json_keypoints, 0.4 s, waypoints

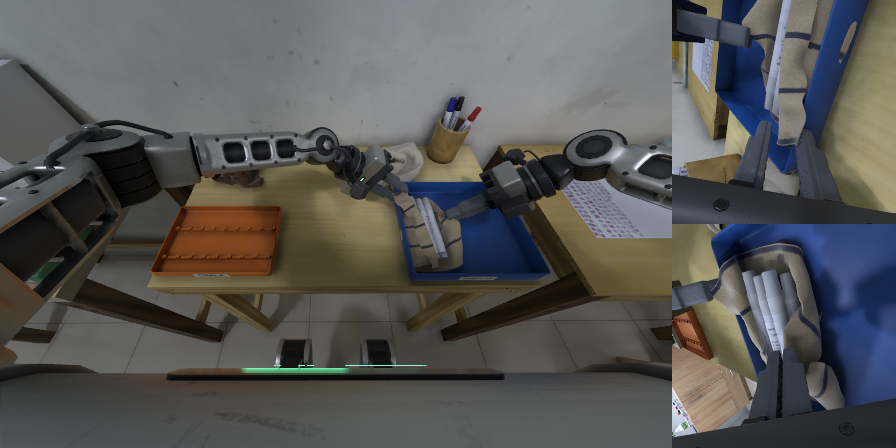R 387 -246 65, 0 69 -72, 0 -72 -69, 2. L 456 -139 59, 0 -82 -57, 0 57 -82, 24. Base. Head 0 56. Camera 111 0 441, 56 0 -83, 0 -100 0
{"right": {"points": [386.1, -329.2, 151.1, 386.7, -238.1, 72.2, 386.7, -253.6, 57.3]}, "left": {"points": [456.2, -40.7, 127.6, 456.0, -126.5, 40.9, 456.1, -151.6, 76.7]}, "base": [0.0, 0.0, 0.000], "head": [-0.001, 0.980]}

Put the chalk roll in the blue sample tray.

{"right": {"points": [386.3, -329.3, 151.3, 386.9, -237.6, 73.0, 386.8, -254.2, 56.9]}, "left": {"points": [456.2, -40.7, 127.6, 456.0, -128.2, 43.4, 456.1, -149.9, 74.3]}, "head": [-0.003, 0.978]}
